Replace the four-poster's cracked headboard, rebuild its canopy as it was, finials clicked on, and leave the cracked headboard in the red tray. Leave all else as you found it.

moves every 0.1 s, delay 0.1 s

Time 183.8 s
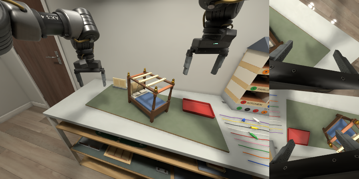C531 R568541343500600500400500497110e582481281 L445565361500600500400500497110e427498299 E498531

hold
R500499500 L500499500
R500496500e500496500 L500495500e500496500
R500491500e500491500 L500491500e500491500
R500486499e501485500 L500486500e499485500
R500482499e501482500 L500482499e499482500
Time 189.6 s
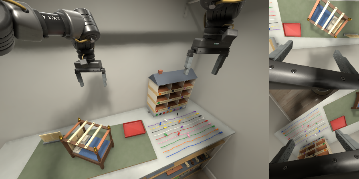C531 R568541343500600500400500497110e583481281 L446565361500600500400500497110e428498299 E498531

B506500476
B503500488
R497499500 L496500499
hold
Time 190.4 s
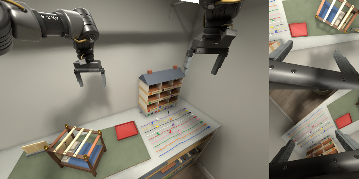C531 R568541343500600500400500497110e583481281 L445565361500600500400500497110e428498300 E498531

hold
hold
hold
E511505
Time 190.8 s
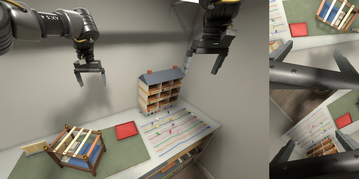C531 R568541343500600500400500497110e582481281 L445565361500600500400500497110e427498299 E498531

E537517
E571532
E603547
E624557
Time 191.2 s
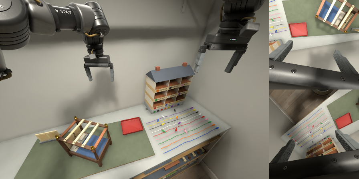C534 R581539335500600500400500509110e588480272 L461564367500600500400500508110e436497308 E505534

E630560
E619555
E593542
E557526
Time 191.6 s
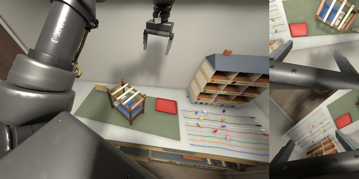C548 R624534283500600500418500557110e599474224 L536558370500600500418500557110e485491331 E535548

hold
hold
hold
hold
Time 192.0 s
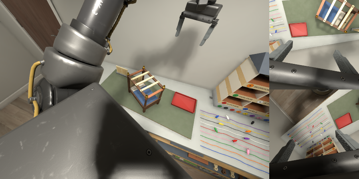C553 R633532259500600500430500572110e597472206 L563557361500600500430500571110e505489333 E546553

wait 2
R497502502501497500460 L500502499500503500460
R493505505501494500460e501499493 L499504499500507500460
R486508509502488501460e502499489 L498507498500512500460
R481511513504484501460e505500487 L497509497500517500460
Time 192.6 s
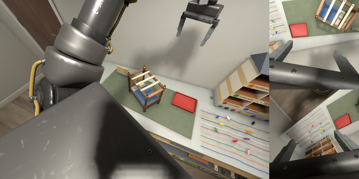C553 R632533259500600501428499569096e597472205 L563557361500600500433500574103e505489333 E546553

R477513516505480501460 L496512497500520500460e491497504
R476514517505479501460 L496513497500521500461
R477514517505479501460 L496513497500522500500
R477515517505479500460 L497513496500522500500
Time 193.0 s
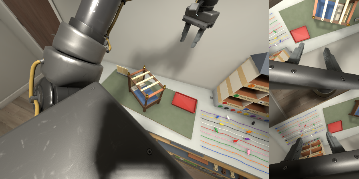C553 R624538265498600506413496550056e600473200 L562562360500600500453500588046e502489335 E546553

R477514517506479500460 L497513497500522500500
R476514517506480500473 L497512497500521500500e495506510
R476514517506480499500 L497512496500522500500e495508511
R476514517506480499500 L497512496500521500500
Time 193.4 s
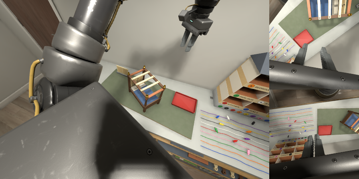C553 R615543271496599512403493523000e605476198 L561567359500600500481500598036e500489337 E546553

R477514516506479499500 L496513497500521500500
R477514516506479499500 L497513497499521500500e495507510
R477514516506480498500 L497513497500522500500e496508510
R477514517506480497500 L497512497500522500500
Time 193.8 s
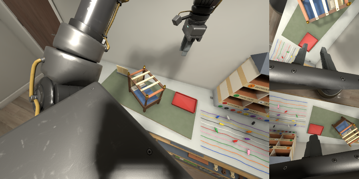C553 R606549278494598518400494495000e608478199 L560571357500600500510500600036e498492341 E546553

R476514517506480497500 L496512497500522500500
R476514517506480497500 L496512496500521500500e496507509
R476514516506480497500 L497512496500521500500
R477514517507480497500 L497513497500521500500
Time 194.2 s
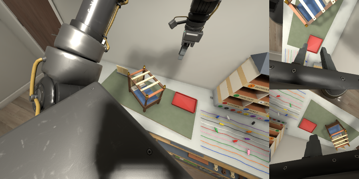C553 R597554284492597523405500469000e609480203 L559576356500600500538500592036e497494344 E546553

R477514517507480496500 L497513497500521500500
R477514517507480496500 L497513496500521500500e497507507
R476514517507480496500 L497512496500522500500e497510509
R476514516507481495500 L496512497499522500500e498508508
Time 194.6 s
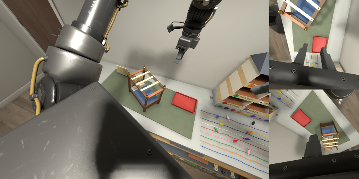C553 R588560291490595530417508445000e610483208 L557581355500600500563500578036e496496346 E546553

R476514517507481495500 L497513498500521500500
R477513517507481495500 L497513497500521500500
R477514516507481495500 L497513496500521500500e498509507
R477514516507481494500 L497512496500522500500e497510508
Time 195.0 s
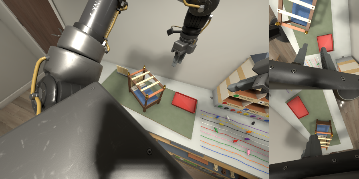C553 R578566297487593535435519427000e610485215 L556587354500600500582500557036e496499349 E546553

R477514517508481493500 L497512496500522500500
R477513517508481493500e492503519 L496512497500521500500
R476514516508481493500e491504520 L496513497500521500500
R477513516507481493500e491505521 L497513496500521500500
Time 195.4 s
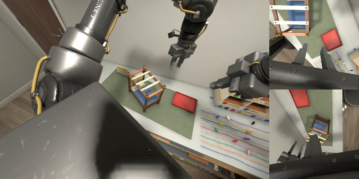C553 R569571304486590541457532415000e607486222 L555591352500600500595500530036e495502351 E546553

R477514516508482493500e491506522 L497512496500521500500
R477514517508482493500 L497512496500522500500e499511508
R477514516508482492500 L497512497500521500500
R476513517508482492500 L497513497500522500500
